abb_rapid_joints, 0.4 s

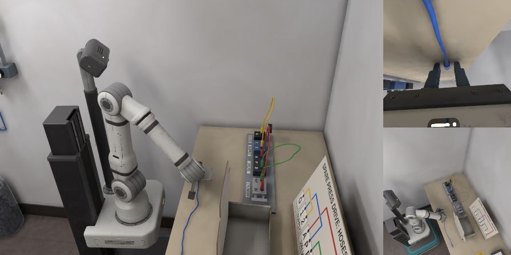R joints 24 -4 137 46 73 47, 355 37 16, 7 73 -68, -100 10 0, 27. Torso joints 222. Base. Camera 437 -1088 965, -8 84 -54, 100 7 -5
MoveAbsJ [24.0,-3.8,137.0,46.3,72.6,46.7], vmax, fine, tool0;
g_MoveTo 27.1;
Set_torso [222.5];
Set_base [0.0,0.0,0.0];

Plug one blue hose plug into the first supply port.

MoveAbsJ [23.8,-3.7,137.2,46.3,72.3,46.8], vmax, fine, tool0;
g_MoveTo 0.3;
